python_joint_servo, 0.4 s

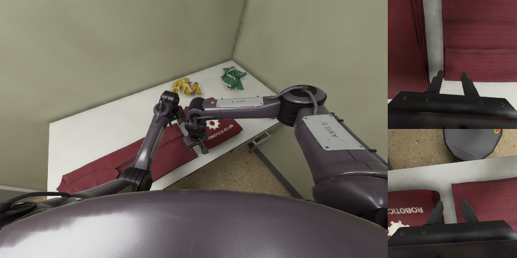R joints 79 14 -105 92 -72 -13 139, 413 -8 871, 2 1 -100, -48 88 -1, 41. L joints 23 -5 -12 77 -6 -99 46, 558 112 871, 2 2 -100, -45 89 1, 41. Torso joints 804. Base. Head 0 57. Camera 126 1 1501, 54 0 -84, 0 -100 0
right.servo_j([1.378, 0.245, -1.835, 1.612, -1.255, -0.223, 2.432])
right.gripper.move(0.041)
left.servo_j([0.395, -0.081, -0.215, 1.351, -0.101, -1.732, 0.796])
left.gripper.move(0.041)
torso.move(0.804)
base.move(0.000, 0.000, 0.000)
head.move(0.001, 1.001)

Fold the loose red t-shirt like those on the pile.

right.servo_j([1.339, 0.158, -1.858, 1.532, -1.237, -0.220, 2.410])
left.servo_j([0.485, -0.093, -0.166, 1.170, -0.078, -1.659, 0.797])
